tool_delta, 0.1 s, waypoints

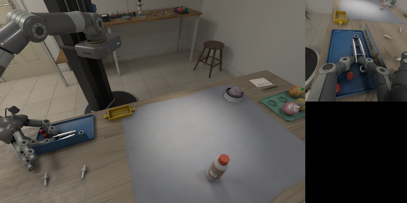R -444 497 333, 82 57 6, 14 -10 -98, 9, tips 0 -17 176, 30 125 157, 0 15 178, -30 125 156. Base. Camera 1273, -2 68 73, 100 3 0

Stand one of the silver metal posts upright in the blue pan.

R499500501499499501501t500499501i500500500m500501499r500501500 B500500500
